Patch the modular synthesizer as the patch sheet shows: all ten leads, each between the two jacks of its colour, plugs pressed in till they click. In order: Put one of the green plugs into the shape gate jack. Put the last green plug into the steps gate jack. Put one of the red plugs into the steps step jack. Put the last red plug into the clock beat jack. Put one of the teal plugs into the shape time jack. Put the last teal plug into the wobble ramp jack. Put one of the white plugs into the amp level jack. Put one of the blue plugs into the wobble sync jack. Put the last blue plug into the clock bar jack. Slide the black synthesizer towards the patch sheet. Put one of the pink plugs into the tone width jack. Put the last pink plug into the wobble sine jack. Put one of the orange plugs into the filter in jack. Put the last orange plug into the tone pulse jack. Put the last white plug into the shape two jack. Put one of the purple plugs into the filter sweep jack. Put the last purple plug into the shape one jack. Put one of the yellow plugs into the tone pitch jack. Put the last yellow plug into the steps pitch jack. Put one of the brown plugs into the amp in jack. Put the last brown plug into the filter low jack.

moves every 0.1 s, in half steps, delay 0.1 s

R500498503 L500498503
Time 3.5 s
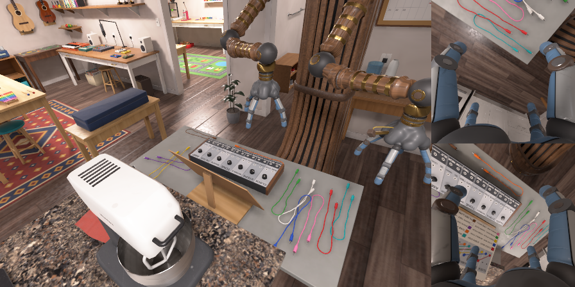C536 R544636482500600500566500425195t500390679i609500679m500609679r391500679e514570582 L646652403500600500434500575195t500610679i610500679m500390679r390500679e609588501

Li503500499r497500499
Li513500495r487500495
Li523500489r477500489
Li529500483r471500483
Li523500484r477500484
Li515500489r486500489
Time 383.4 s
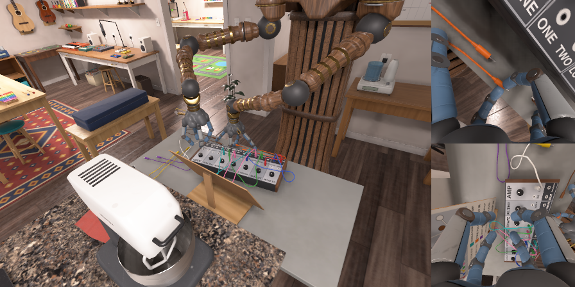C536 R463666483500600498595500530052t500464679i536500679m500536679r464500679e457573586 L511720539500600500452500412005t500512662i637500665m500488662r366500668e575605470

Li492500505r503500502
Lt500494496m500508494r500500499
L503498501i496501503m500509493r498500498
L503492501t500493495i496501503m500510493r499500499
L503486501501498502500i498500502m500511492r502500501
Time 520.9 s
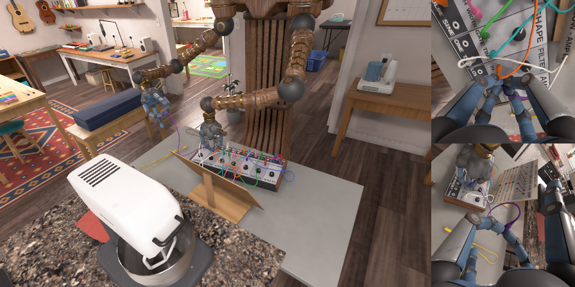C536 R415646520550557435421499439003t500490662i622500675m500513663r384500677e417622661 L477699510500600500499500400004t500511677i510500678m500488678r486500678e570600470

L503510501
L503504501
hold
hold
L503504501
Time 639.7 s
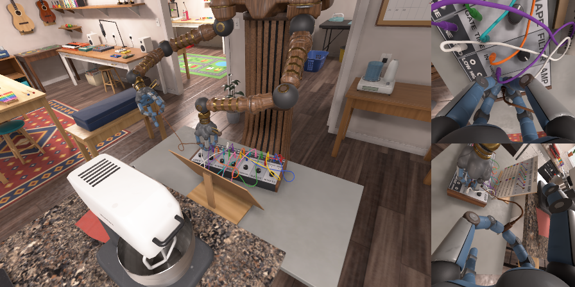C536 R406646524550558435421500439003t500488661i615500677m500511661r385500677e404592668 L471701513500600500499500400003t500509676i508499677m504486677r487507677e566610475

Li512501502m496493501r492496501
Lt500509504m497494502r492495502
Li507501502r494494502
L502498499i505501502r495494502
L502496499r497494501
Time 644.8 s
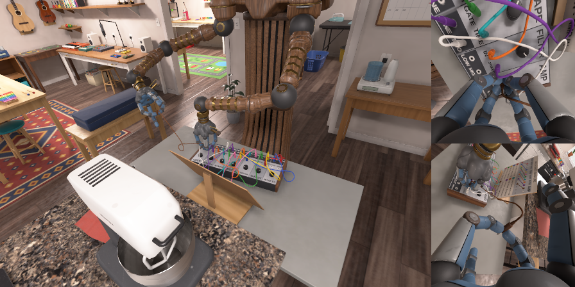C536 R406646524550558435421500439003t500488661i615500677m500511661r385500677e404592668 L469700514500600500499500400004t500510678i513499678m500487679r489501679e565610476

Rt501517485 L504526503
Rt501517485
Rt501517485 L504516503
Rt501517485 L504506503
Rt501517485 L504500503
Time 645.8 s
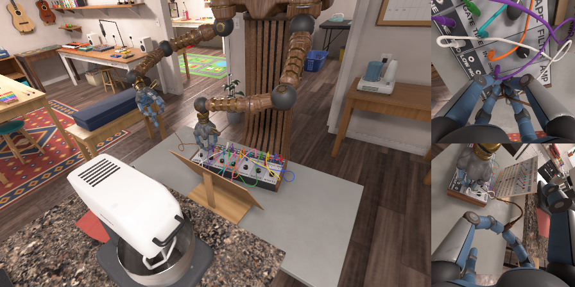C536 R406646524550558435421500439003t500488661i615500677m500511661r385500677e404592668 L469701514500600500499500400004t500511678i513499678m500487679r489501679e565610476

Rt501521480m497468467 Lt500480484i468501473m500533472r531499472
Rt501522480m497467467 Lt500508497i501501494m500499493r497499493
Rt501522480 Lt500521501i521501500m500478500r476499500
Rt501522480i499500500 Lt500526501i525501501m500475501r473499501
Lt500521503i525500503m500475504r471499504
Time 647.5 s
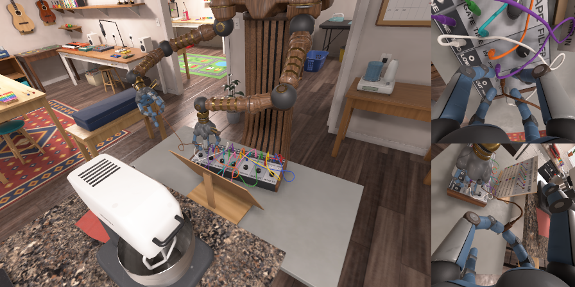C536 R406646524550558435421500439003t500489661i615500677m500511662r385500677e404592668 L469701514500600500499500400052t500536679i536500679m500464679r462500679e565610476

L503468501r503500500
L503438501e491466487
L503410501501496502500
L497392499506480504500
Rt501522479m497467465 L494386496514466506500
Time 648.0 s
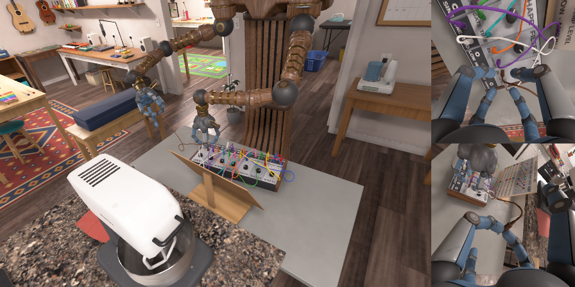C536 R406646524550558435421500439003t500489661i615500677m500511662r385500677e404592668 L469685514498600501503501400052t500536679i536500679m500464679r465500679e566602472

Rt501522479 L486386494518456509500r499500500e515480486
Rt501522479 L478390491520452508500e505476488
Rt501522479 L467392487522450505500
R503498501t501522479 L458394487525450505500
Rt501522479 L454396487524452504500
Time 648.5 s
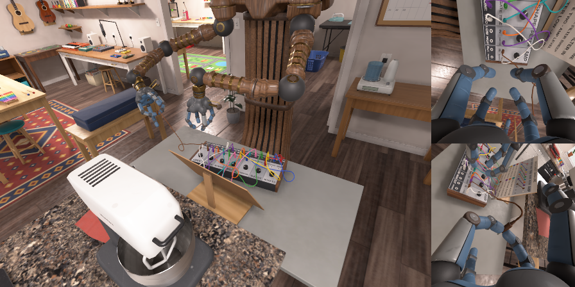C536 R406646524550558435421500439003t500489661i615500677m500511662r385500677e404592668 L462654512488598516544519412052t500536679i536500679m500464679r464500679e568597469

Rt501522479 L450400485526452503500e474476502
Rt501522479 L443402484528452502500e470474504
Rt501522479 L440404483527452500500e463472507
Rt501522479 L435410481528452497500e456470511
Rt501522479 L428416482530454498500e449470514
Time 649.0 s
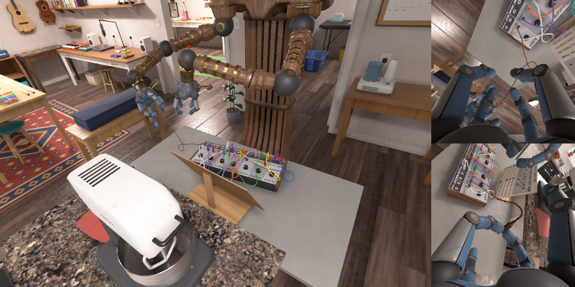C536 R406646524550558435421500439003t500489661i615500677m500511662r385500677e404592668 L445627508477592531577537448052t500536679i536500679m500464679r464500679e560589470

Rt501522479 L421424481530456498500
Rt501522479 L418440483530458496500
Rt501522479 L421468494527462496500
Rt501522479 L434496506521470496500
Rt501522479 L460516513511484499500
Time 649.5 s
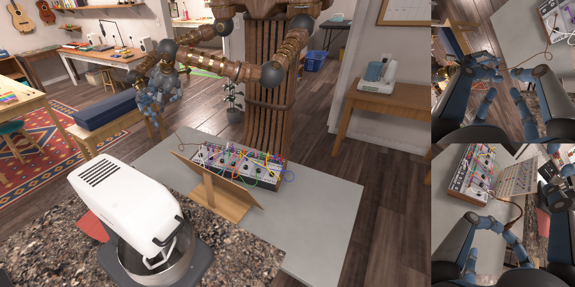C536 R406646524550558435421500439003t500489661i615500677m500511662r385500677e404592668 L423611505467583544591540492052t500536679i536500679m500464679r464500679e545584477

Rt501522479 L482528518
Rt501522479 L488542526e487518513
Rt501522479 L482554536e480520519
Rt501522479 L473566545e474528529
Rt501522479 L469572546e472534534
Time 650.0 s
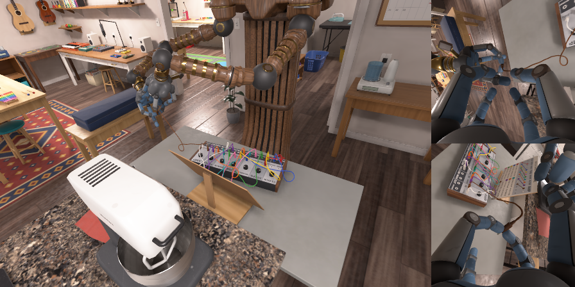C536 R406646524550558435421500439003t500489661i615500677m500511662r385500677e404592668 L415622512465582545591540497052t500536679i536500679m500464679r464500679e541590481

Rt501522479 L472568543e470530533
Rt501522479 L479560535e477526529
Rt501522479 L486542525e482518522
Rt501522479 L494526514e486510516
Rt501522479 L499510507
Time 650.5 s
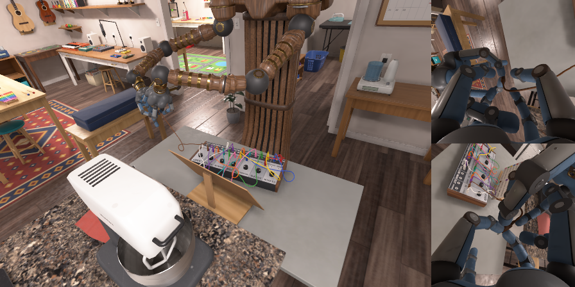C536 R406646524550558435421500439003t500489661i615500677m500511662r385500677e404592668 L408639522465582545591540497052t500536679i536500679m500464679r464500679e536596487

Rt501522479
Rt501522479
Rt501522479
Rt501522479 Lt500496500i496500500m500504500r505500500
Rt501522479 Lt500495500i495500500m500505500r506500500
Rt501522479 L504496498t500495500m500505500
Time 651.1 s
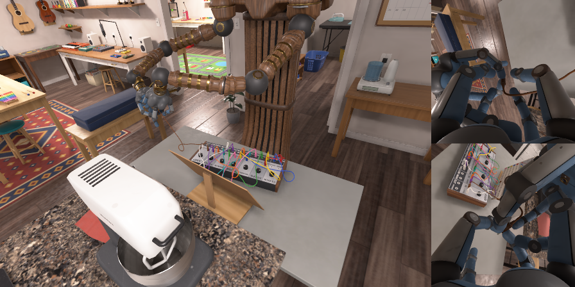C536 R406646524550558435421500439003t500489661i615500677m500511662r385500677e404592668 L407640522465582545591541497048t500534679i535500679m500466679r466500679e536596487

Rt501522479 Lt500495500i495500500m500505500r506500499
Rt501522479 L504498500t500495500i495500500m500505500r506500500
Rt501522479 Lt500495500i495500500m500505500r506500500
Rt501522479 Lt500495500i495500500m500506500r505500500
Rt501522479 Lt500495500i495500500m500506500r506500500
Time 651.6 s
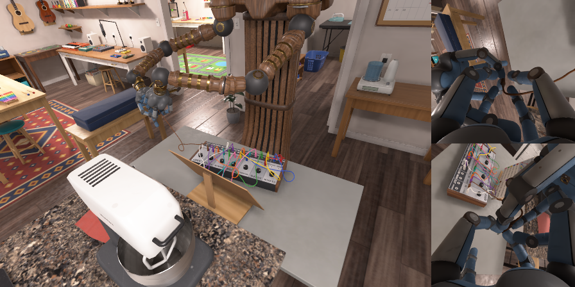C536 R406646524550558435421500439003t500489661i615500677m500511662r385500677e404592668 L407640522465582545591541497033t500526679i527500679m500473679r475500679e536596487

Rt501522479 Lt500495500i495500500m500506500r506500500
Rt501522479 Lt500495500i495500500m500506500r506500500
Rt501522479 Lt500495500i494500500m500506500r506500500
Rt501522479 Lt500495500i494500500m500506500r506500500
Rt501522479 Lt500495500i494500499m500507499r506500499
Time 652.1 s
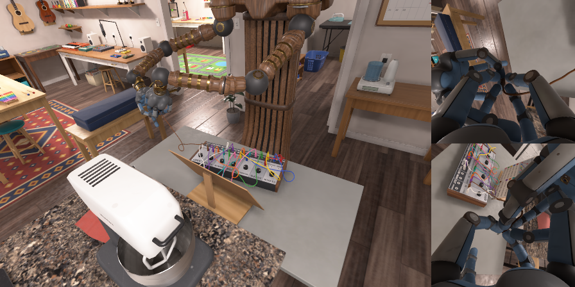C536 R406646524550558435421500439003t500489661i615500677m500511662r385500677e404592668 L407640522465582545591541497018t500518679i521500679m500481680r483500680e536596487

Rt501522479 Lt500495500i494500499m500507499r507500499
Rt501522479 Lt500495500i494500500m500507499r502500499
Rt501522479 Li495500500m500501499
Rt502522479 Lt500497498i497500498m500505497r506500497
Rt502522479 Lt500486491i481500487m500523486r524500486
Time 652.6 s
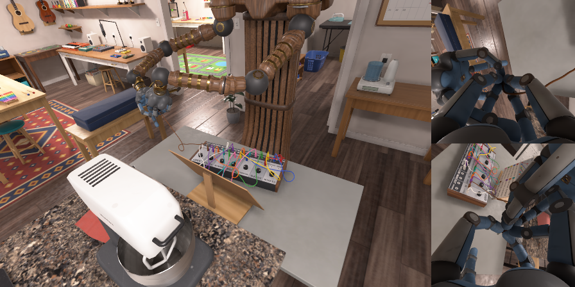C536 R406646524550558435421500439003t500489661i615500677m500511662r385500677e404592668 L407640522465582545591541497008t500513679i514500679m500485680r486500680e536596487

Rt501522479 Lt500478485i470500478m500535476r535500476
Rt501522479 Lt500478485i470500478m500534476
Rt501522479
Rt500498499i495500502m498492494r506500502
Rt500491507m500515507 Lt500479486
Rt500487508m500519511 Lm499533476
Rt500489507m501519511
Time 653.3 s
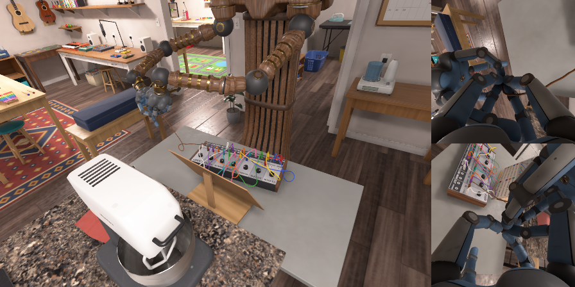C536 R406646524550558435421500439012t500483665i611500679m500515664r389500678e404592668 L407640522465582545591540497005t500512678i513500678m501487679r488500679e536596487

Rt500497504i499500500m501512508
Rt500504501m500500504
Rm500496503
Rt500503500m500495502
Rt500500502m500498503
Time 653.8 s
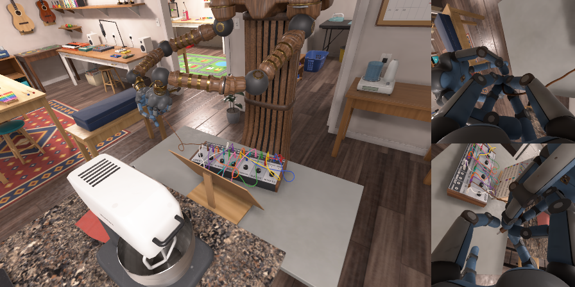C536 R406646524550558435421500439028t500480670i610500679m500528676r390500679e404592668 L407640522465582545591541497005t500512678i513500678m501487679r488500679e536596487

Rt500497505m500500503
Rt500495506
Rt500494506
Rt500495504
R499496507t500498497i535500480m500501486r464500480 L507498496
R484494526t500495486m500508488r470500485 L520498481
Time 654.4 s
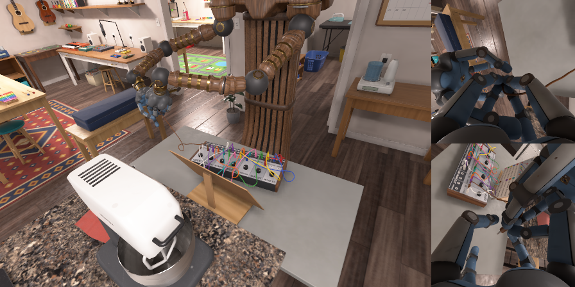C536 R405646525550558435421500439033t500473678i616500677m500526676r384500676e404592669 L408640522465582545591541497005t500512678i513500678m501487679r488500679e536596487

R468490547t500495486m500506487r470500482 L533496463
R455488563i510500491r488500491e509498531 L542496450r532498477
R455488563t500497497i504500496m500501497e507494528 L545498451
R476492537t500500498 L539500463497504499500
R496496509t500499500i505500496 L538504468491510500500
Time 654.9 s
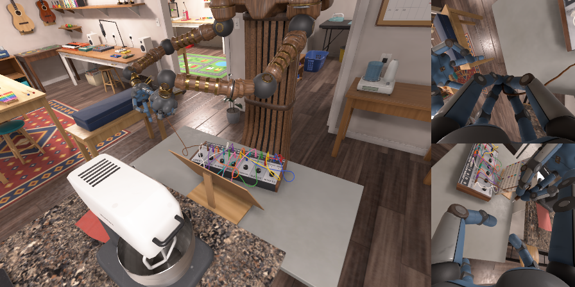C536 R395644538550557435421500439044t500468663i642500661m500532663r354500658e407591677 L417640510465582545591541496005t500512678i513500678m501487679r488500679e545599481

Rt500500499 L552510456486518503500i469499477m498534475r533499476e527490478
Ri504500496 L572512442481524503500i470499478m498533476r532499477
Ri501500499 L585512433476528501500t500477484i467499475m498536473r535499474
L590514430476530501500t500474482i464500472m499540469r539499470e552492470
L594518433476530501500t500472479i460500467m499543464r542499465e556490468
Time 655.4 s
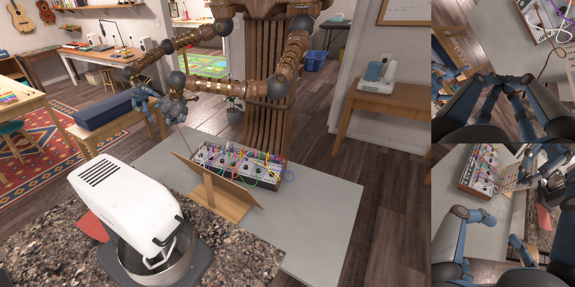C536 R395644538550558435421500439044t500468662i646500657m500532663r354500658e407591677 L436644494472589536586540468005t500511678i513500678m500487679r488500679e560598473

L599522442477532498500i460500466m499544463
L603528460478532495500t500471479r542498465
L606534483478534495500t500472479
L604540515478534495500e564512486
L596544544479534495500e555512490
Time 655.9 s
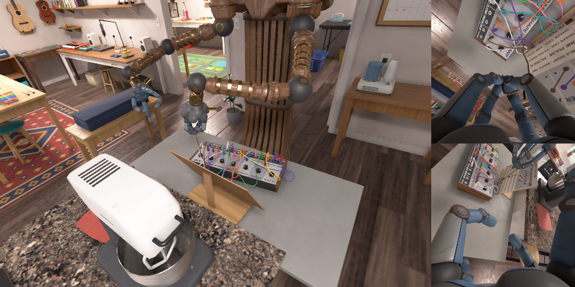C536 R395644538550558435421500439044t500468662i646500657m500532663r354500658e407591677 L464653486482596522571528436005t500511678i513500678m500487679r488500679e581600466

L584546570481534494500e534510496
L571548585480534492500
L562548590482534491500
L560554589484536490500i461499468m498543464r541498466
L554566582484536490500t500475482i464499471m498540468r538498470e484512508
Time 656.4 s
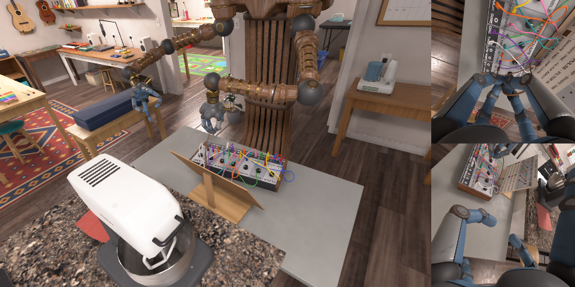C536 R395644538550558435421500439044t500468662i646500657m500532663r354500658e407591677 L484667507493599508547510412005t500511678i513500678m500487679r488500679e587604467

L545576569486532489500t500480487i471499479m498533476r531498478e477516512
L529586541489522492500e480522514
L514584520496514496500
L507562505499506498500
L504536503
